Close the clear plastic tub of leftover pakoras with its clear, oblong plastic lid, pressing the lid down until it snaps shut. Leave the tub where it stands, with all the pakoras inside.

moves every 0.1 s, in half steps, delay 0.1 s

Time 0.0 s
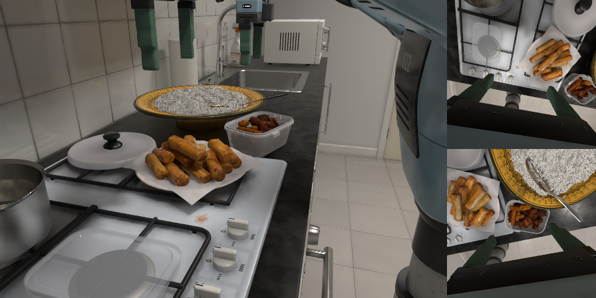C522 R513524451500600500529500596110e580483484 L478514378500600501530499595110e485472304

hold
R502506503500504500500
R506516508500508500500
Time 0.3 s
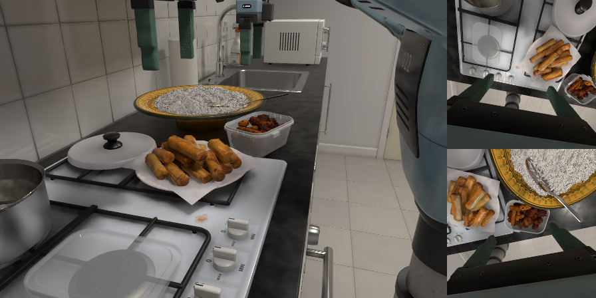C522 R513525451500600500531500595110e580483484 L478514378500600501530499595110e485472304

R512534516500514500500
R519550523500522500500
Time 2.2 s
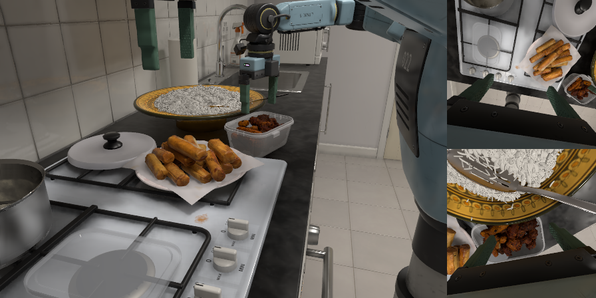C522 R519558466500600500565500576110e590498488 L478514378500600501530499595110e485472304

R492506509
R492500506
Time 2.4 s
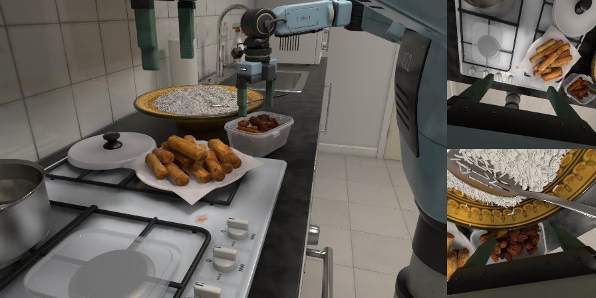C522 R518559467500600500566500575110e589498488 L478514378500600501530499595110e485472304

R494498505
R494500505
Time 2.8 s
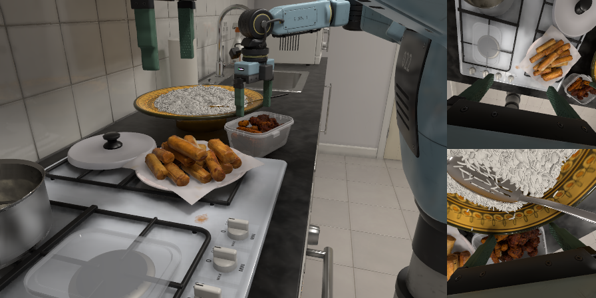C522 R516559468500600500565500576110e588498488 L478514378500600501530499595110e485472304

R487500512
R482500516
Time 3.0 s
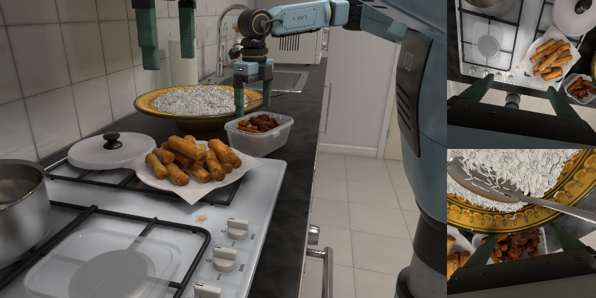C522 R516559468501600499565500576110e588498488 L478514378500600501530499595110e485472304

R478500521
R477500522
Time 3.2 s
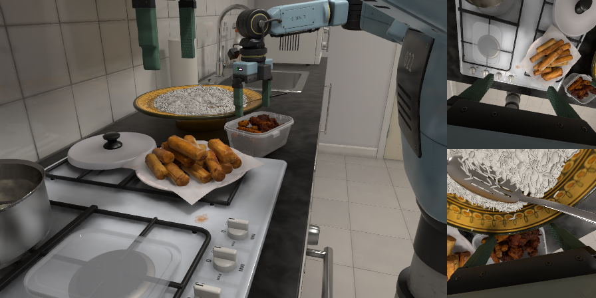C522 R516559469502600499565500576110e586497488 L478514378500600501530499595110e485472304

R475500523
R474500522
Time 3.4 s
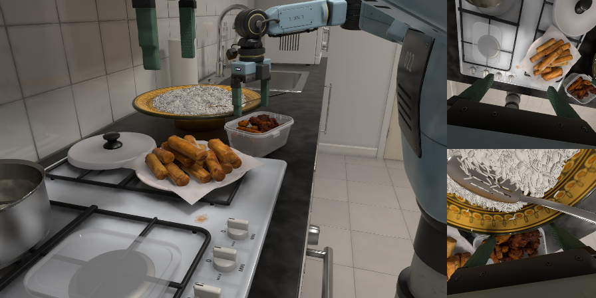C522 R515559470502600498565500576110e585497488 L478514378500600501530499595110e485472304

R475498521
R480498520
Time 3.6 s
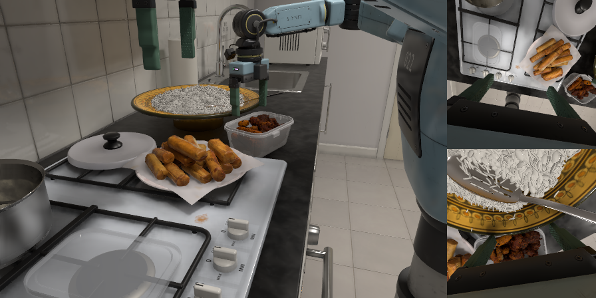C522 R513559471502600498565500576110e584497488 L479514378500600501530499595110e485472304

R490496510
R503492498
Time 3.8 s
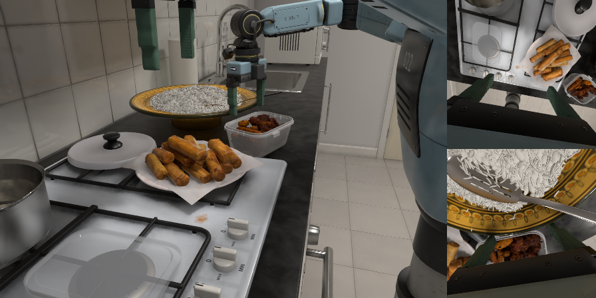C522 R512559472501600499565500576110e584497488 L478514378500600501530499595110e485472304

R506492495
hold
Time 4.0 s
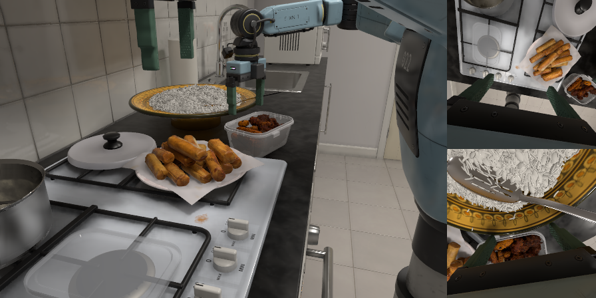C522 R512559472500600500565500576110e585497488 L478514378500600501530499595110e485472304

R500500500
hold
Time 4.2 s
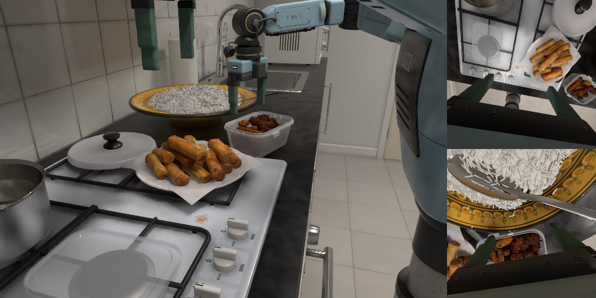C522 R513558471500600500565500576110e586497488 L478514378500600501530499595110e485472304

hold
hold
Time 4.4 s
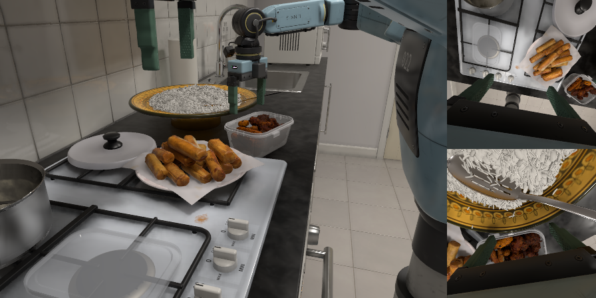C522 R513558471500600500566500576110e586497488 L478514378500600501530499595110e485472304

hold
hold
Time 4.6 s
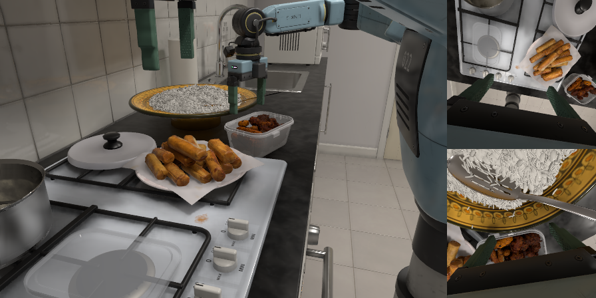C522 R513558471500600500566500576110e586497488 L478514378500600501530499595110e485472304

hold
hold
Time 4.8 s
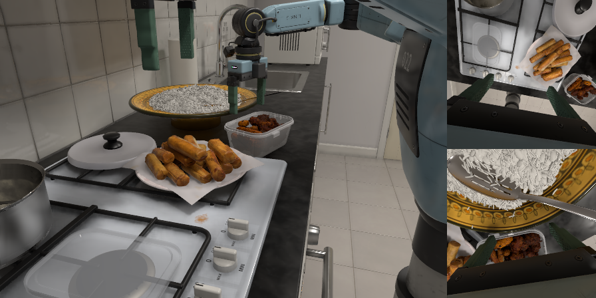C522 R513558471500600500566500576110e585497488 L478514378500600501530499595110e485472304

hold
hold
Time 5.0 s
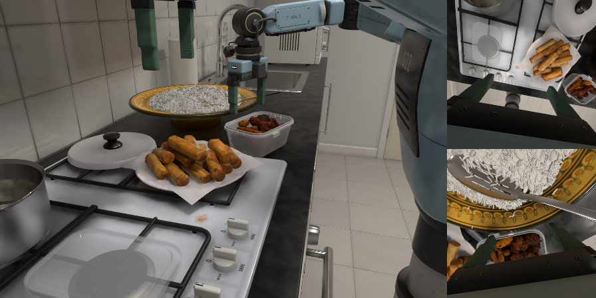C522 R513558471500600500566500576110e585497488 L478514378500600501530499595110e485472304

R500492500e499486498 L500492500e500492500
R500478500e499474498 L500478500e500478500
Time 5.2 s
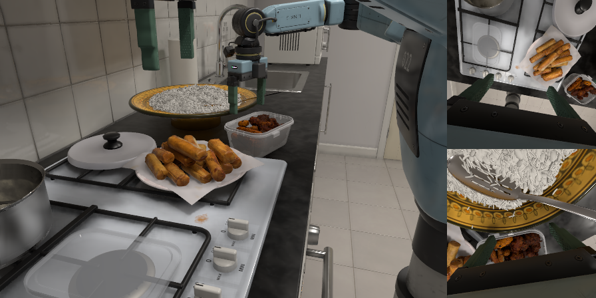C522 R513558472500600500566500576110e585496488 L478513378500600501530499595110e485472304

R500464500e500462500 L500464500e500464500
R500454500e500456500 L500454500e500456500
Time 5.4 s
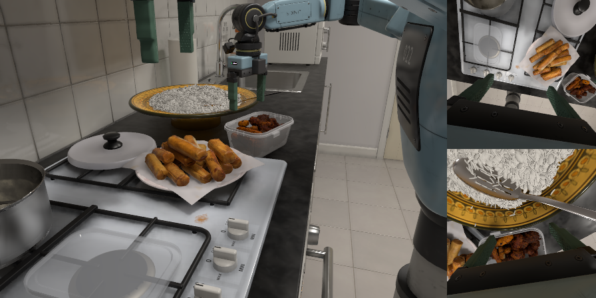C522 R512555471500600500565500576110e585494488 L478511378500600501530499595110e485470304

R500446500e500454500 L500446500e501452502
R500448500e500454500 L500448500e503452500
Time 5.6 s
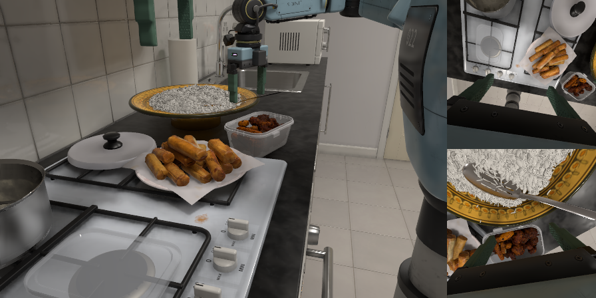C522 R512549472500600500565500576110e585489488 L478505378500600501530499595110e485465304

R500456500e500456500 L500454500e501456502
R500460500e500460500 L500460500e500460500
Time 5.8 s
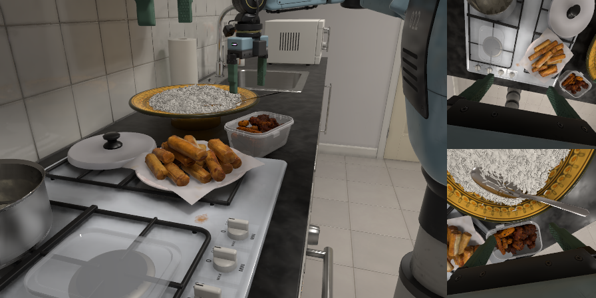C522 R513544472500600500566500576110e586484488 L478499378500600501530499595110e485460304

R500462500e500462500 L500462500e500462500
R500462500e500462500 L500462500e500462500
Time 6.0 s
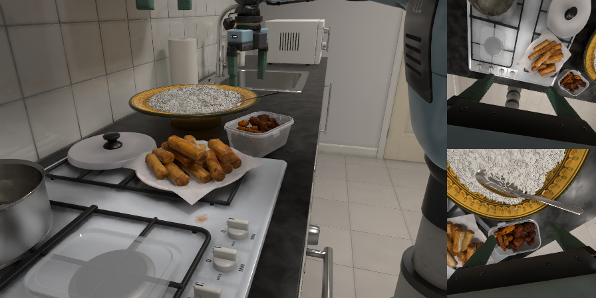C522 R512539472500600500566500576110e586480488 L478495378500600501530499595110e485455304

R500460500e500460500 L500460500e500460500
R500458500e500460500 L500460500e500460500
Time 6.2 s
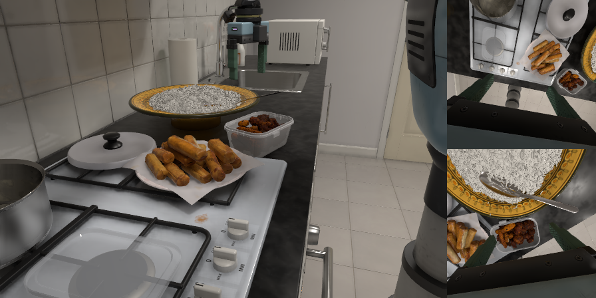C522 R513534471500600500566500576110e586473488 L478489378500600501530499595110e486449304

R500462500e500460500 L500462500e500460500
R500466500e500460500 L500466500e499462498
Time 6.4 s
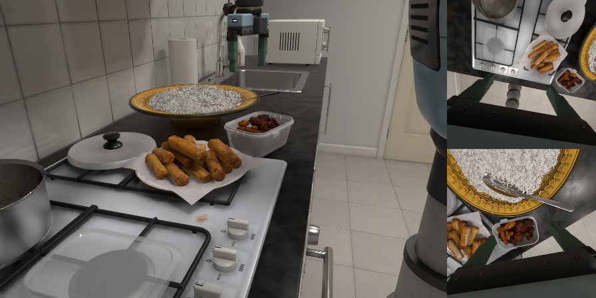C522 R513530471500600500566500576110e586469488 L478485378500600501530499595110e486444304

R500474500e498462501 L500474500e496466498
R500486500e498478501 L500486500e497480500
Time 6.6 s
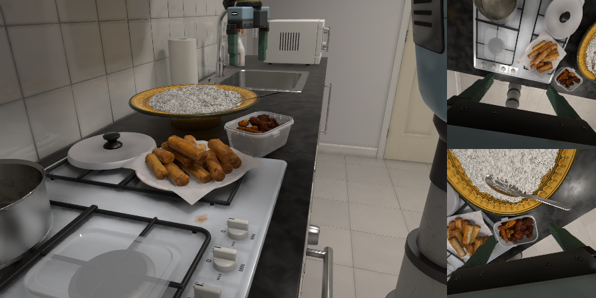C522 R513527472500600500566500576110e586467488 L478482378500600501530499595110e485442304

hold
R500500500
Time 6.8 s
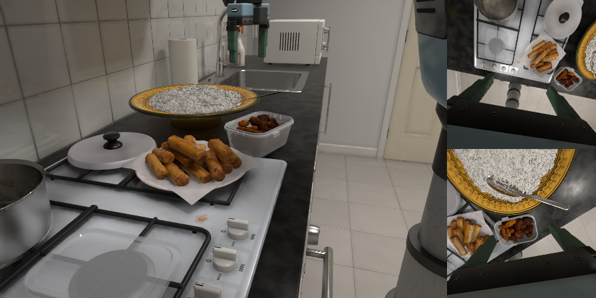C522 R513526471500600500566500576110e585464488 L478482378500600501530499595110e485440304

hold
hold
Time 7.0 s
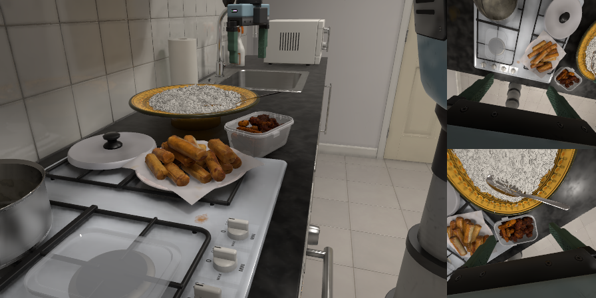C522 R512526472500600500566500576110e585464488 L478482378500600501530499595110e485440304

hold
hold
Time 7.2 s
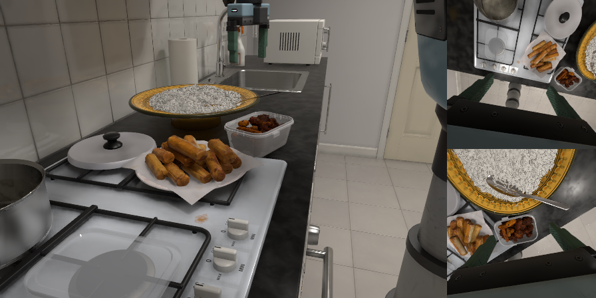C522 R513526471500600500566500576110e585464488 L478482378500600501530499595110e485440304

R503504483496510495500
R507508462492520489500
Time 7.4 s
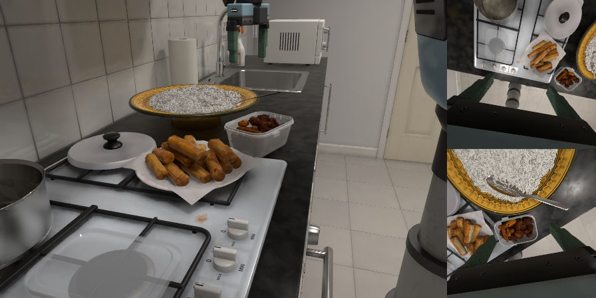C522 R513526470501600499568500574110e585464488 L478481378500600501530499595110e485440304

R510516433484534482500
R512520409479548475500
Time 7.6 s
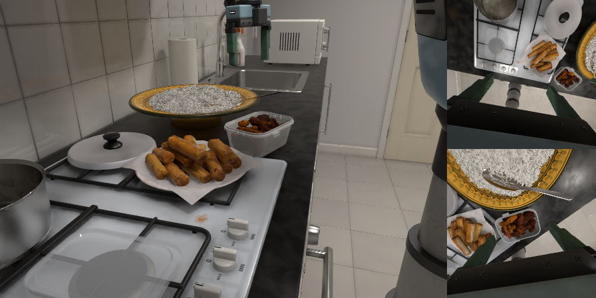C522 R514528463507599493576499565110e581464487 L478481378500600501530499595110e485440304

R512524395476556471500e454496492
R507520391476558471500e453498490
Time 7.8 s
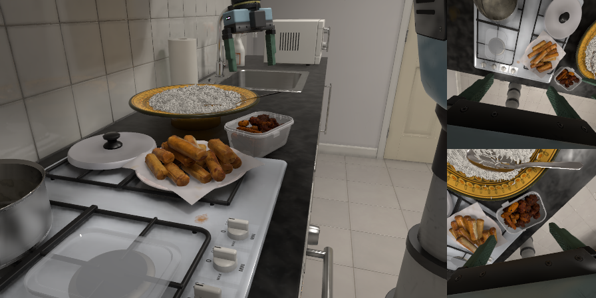C522 R515531452515597482588495548110e576463486 L478481378500600501530499595110e485440304

R498514392475560469500e452502488
R487508395473560470500e453506487
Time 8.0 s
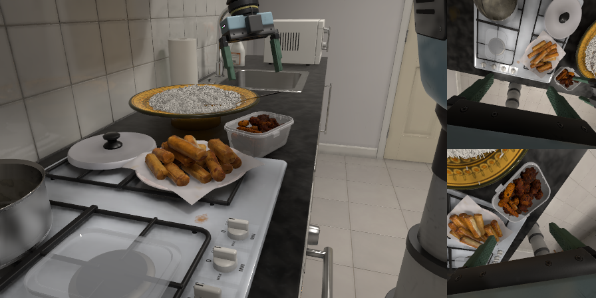C522 R515532440521593469595487528110e571463485 L478481378500600501530499595110e485440304

R480506398473560470500
R475504399473560470500
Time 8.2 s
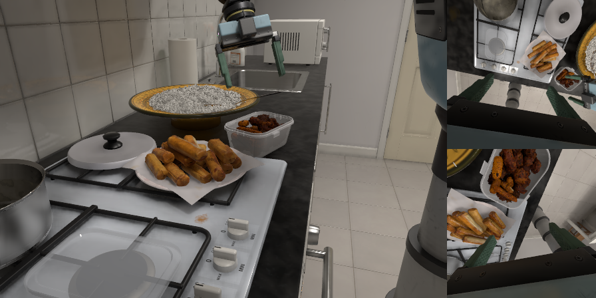C522 R513533429523586455597478508110e566464484 L478482378500600501530499595110e485440304

R471500400473560470500
R468500399473562470500e466514488
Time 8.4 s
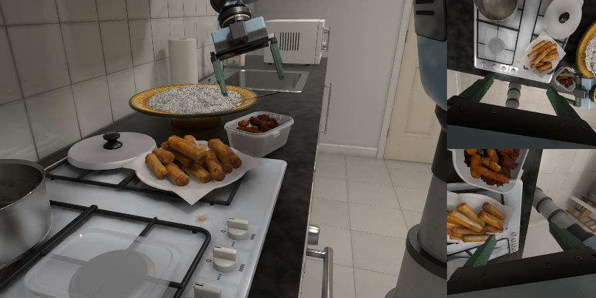C522 R510533418521579442594467489110e562467483 L478481378500600501530499595110e485440304

R468500399475562469500e473514490
R468500402473560470500e476520491
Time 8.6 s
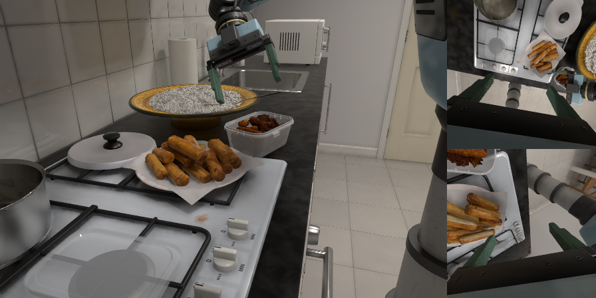C522 R507533407516571431584454472110e559468481 L478481378500600501530499595110e485440304

R466502403473560470500e480526493
R466502406473560470500e478528491
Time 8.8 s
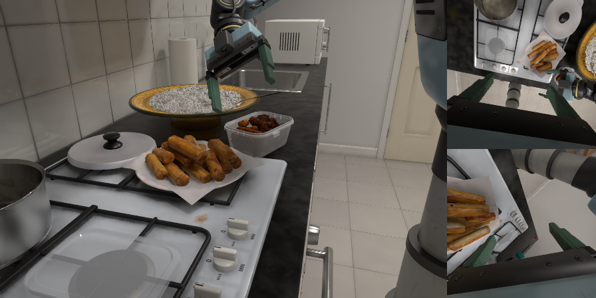C522 R505533399510564424574444463110e557469481 L478482378500600501530499595110e485440304

R464500404473562470500e472524486
R462502404474562472500
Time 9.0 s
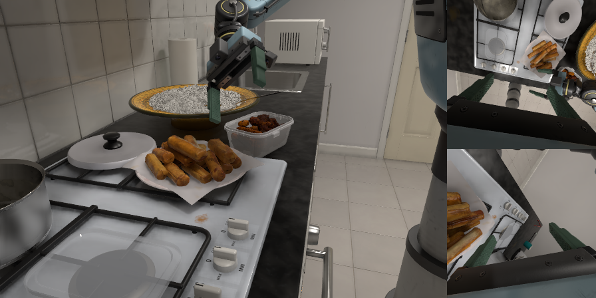C522 R501534388499555417557432454110e554472479 L478481378500600501530499595110e485440304

R458512406476560471500
R452520408475562469500
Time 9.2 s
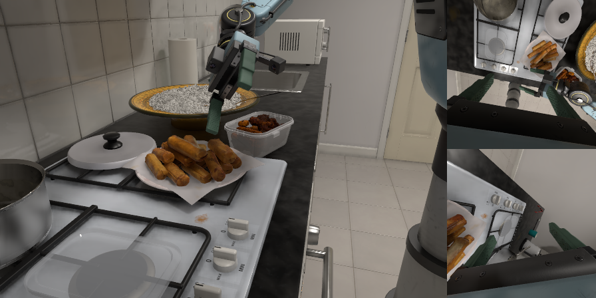C522 R496535375482547414532420450110e548476475 L478481378500600501530499595110e485440304

R445530411474562472500
R441540409475560473500
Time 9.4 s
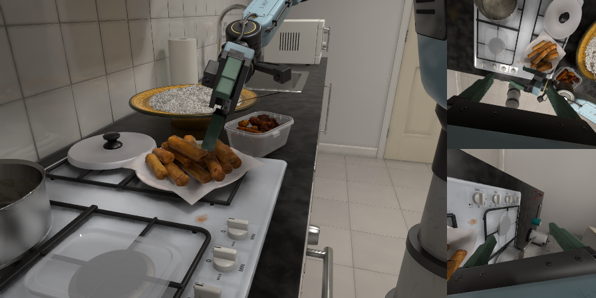C522 R490538365468542415511412453110e541482471 L478481378500600501530499595110e485440304

R444546417478554474500
R449548428482546479500
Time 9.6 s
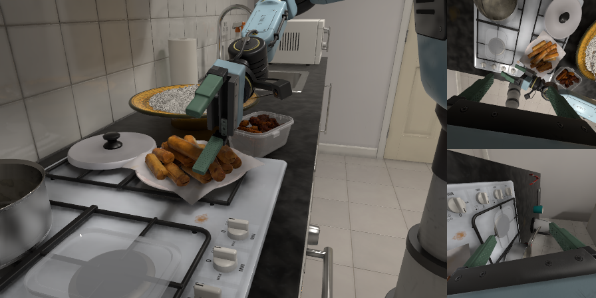C522 R484543356455539419492409460110e535491463 L478481378500600501530499595110e485440304

R459546441487534485500
R470542455491522492500
